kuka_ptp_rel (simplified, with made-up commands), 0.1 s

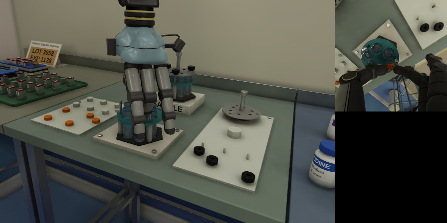R joints 16 81 -25 117 122 30 -2, 381 -297 87, 0 0 -100, -81 -59 0, 12, tips 0 -20 158, 30 97 176, 0 15 160, -30 94 177. Torso joints 954. Camera -119 -462 295, 91 18 -37, 21 -98 4

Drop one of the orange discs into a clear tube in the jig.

GRIP(0.0)
SET_middle({middle_x 0.0, middle_y 1.6, middle_z 0.5})
